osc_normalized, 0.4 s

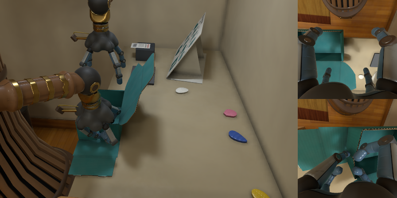R 458 -258 42, 2 31 -95, 72 65 23, 15, tips 0 0 179, 34 0 132, 0 34 132, -34 0 133. L 450 15 163, 0 0 -100, -68 73 0, 192, tips 0 105 179, 107 0 179, 0 -106 179, -107 0 179. Base. Camera 602 -1043 689, 4 85 -53, 100 -2 3

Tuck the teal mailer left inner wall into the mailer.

[0.000, 0.000, 0.000, 0.000, 0.000, 0.000, 0.81, 0.000, 0.000, 0.000, 0.000, 0.000, 0.000, 0.000, 0.000, 0.000, 0.000, 0.000, 0.000, 0.000, 0.000, 0.000, 0.000, 0.000, 0.000, -0.20, 0.000, -0.222, 0.026, -0.144, 0.000, 0.025, 0.000, 0.141, 0.025, 0.145, 0.000, 0.025, 0.000, 0.000, 0.000]
